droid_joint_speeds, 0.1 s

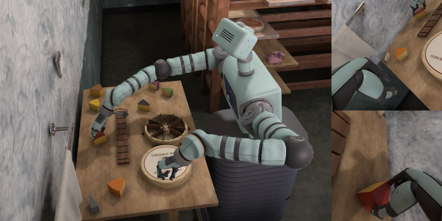R joints 92 26 -68 49 83 -56 8, 729 -31 65, 23 -20 -95, 67 75 1, 37, tips 13 8 105, 13 78 107, 5 37 56. L joints 60 117 -45 124 110 -54 41, 460 374 195, 0 0 -100, -99 17 0, 6, tips 13 -26 105, 13 -53 105, 5 -37 62. Torso joints 174. Base. Camera 550 1127 1098, -9 -78 -62, -99 13 -2

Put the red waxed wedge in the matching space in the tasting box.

[0.02, 0.32, 0.03, 0.57, 0.10, -0.21, 0.01, 0.73, 0.000, 0.000, 0.000, 0.000, 0.000, 0.000, 0.000, 0.001, -0.015, 0.00, 0.01, 0.00, 0.01, 0.00, 0.00, 0.01, 0.92, 0.000, 0.000, 0.000, 0.000, 0.000, 0.000, 0.000, 0.000, 0.000, 0.000, 0.000, 0.000, 0.00]
